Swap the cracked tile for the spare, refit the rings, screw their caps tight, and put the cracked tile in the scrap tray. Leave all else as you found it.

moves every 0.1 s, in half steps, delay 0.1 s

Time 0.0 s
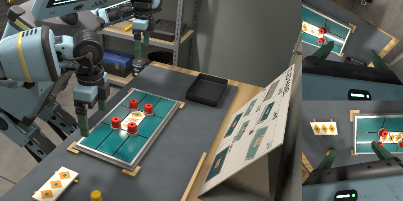C534 R465628408500600500523500597110e390583395 L494620509500600501522499598110e499593580

hold
B500498498
B500493493
B500486487
B501479481
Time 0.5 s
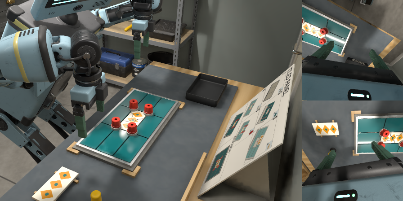C534 R462628404499600500525500597110e386583392 L493620504500600500524500597110e499593575

B501474476
B501470472
B500467469
B500466468
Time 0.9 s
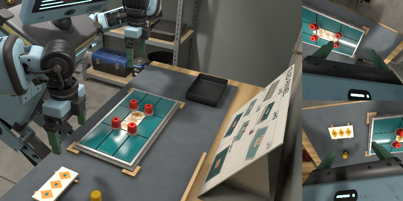C534 R448628386499600500532500595110e372584380 L488620483500600501532499595110e500593554

B500467469
B501469471
B501473474
B500479480
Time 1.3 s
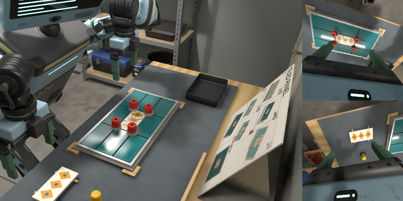C534 R432629368500600500541500591110e355584369 L479620461500600501540499592110e498593531

B500485486
B500491492
hold
hold
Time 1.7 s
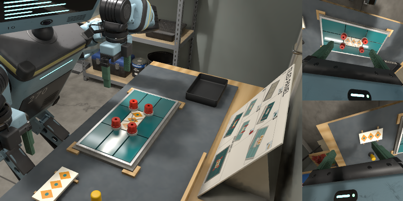C534 R426629363500600501543500590110e350584366 L476620454500600501543499590110e497593523

hold
hold
hold
hold
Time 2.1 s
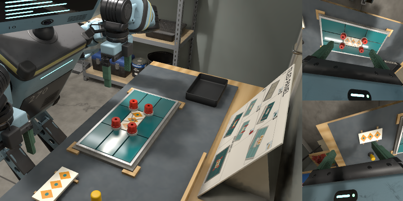C534 R426628363500600500543500590110e350583366 L476620455500600501543499590110e497593524

hold
R498500498500502500500
R495500497502506498500
R491498494502508498500
R488498492502510498500
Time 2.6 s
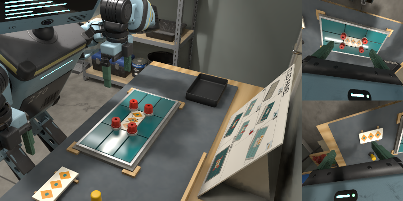C534 R425628363501600501546499589110e348585366 L476620455500600501543499590110e497593524

R486500491502514498500e484506501
R484500491504518497500e480508502
R482500489505520495500e478516500
R481502487505520495500e475522499
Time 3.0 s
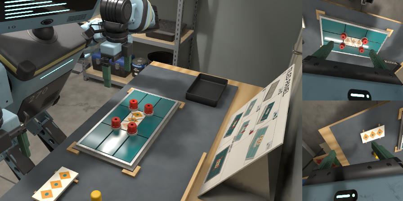C534 R422628360503600503557495582110e344587366 L476620455500600501543499590110e497593524

R479504488505522495500e477522498
R480504490507524496500e475524499
R480506492507526496500e475526499
R480508492509528496500e477532496
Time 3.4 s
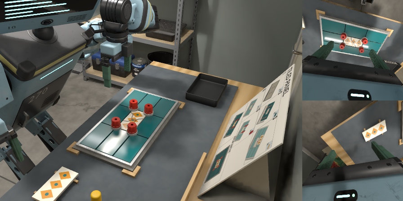C534 R418629358507600507569490572110e339593365 L476620455500600501543499590110e497593524

R482510493511528494500e477536496
R487512494511528494500
R489514498513528495500
R494514499514526497500e490542492
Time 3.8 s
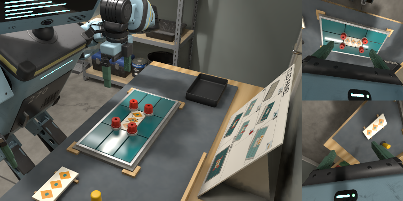C534 R414631357514598513582482555110e334601364 L476620455500600501543499590110e497593524

R498516502514524497500e496542491
R503516505516524497500e500544490
R506516509516524499500e504544489
R511516512515522501500e512542487
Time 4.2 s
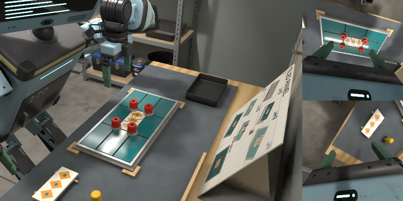C534 R415635358519596522591474533110e334611362 L476620455500600501543499590110e497593524

R517516515515520501500e516540487
R523514516515518501500e523540483
R526512517513516504500
R529512521511514506500
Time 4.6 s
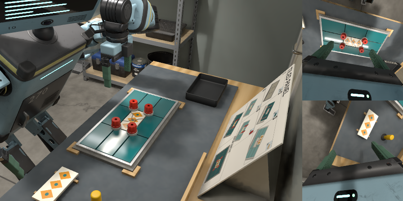C534 R419638361521593529595473518110e339619359 L476620455500600501543499590110e497593524

R531510524509512506500e540526484 Le500502500
R536506526505510507500e542516486 Le500500500
R536504526504510509500e544512485
R536504526502510510500e548508486
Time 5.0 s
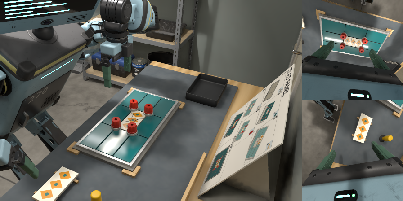C534 R426640366519593531597477509110e348624356 L476620455500600501543499590110e497593524

R534500526500508510500e547500489
R532496526498508511500e545492489
R531494524496508511500e545486491
R531490524494508509500e547484493
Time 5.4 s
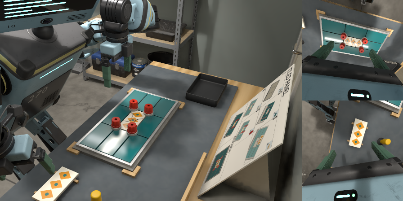C534 R433640372513595530599486503110e358623354 L476620455500600501543499590110e497593524

R529488523491508508500e544480495
R524490520489508508500e540478496
R520488518487508509500e535472499 Le500500502
R518486517487508509500e533472502
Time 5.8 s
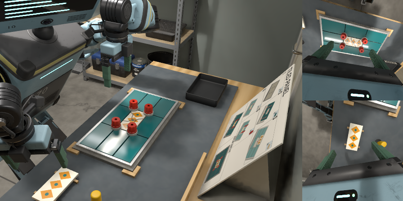C534 R438637376508597522600493498110e367618353 L476620455500600501543499590110e497593524

R517484515487508507500e529472502
R514486511489508506500e525472503
R512486510489508506500e521470504
R510486508489508504500e519474504
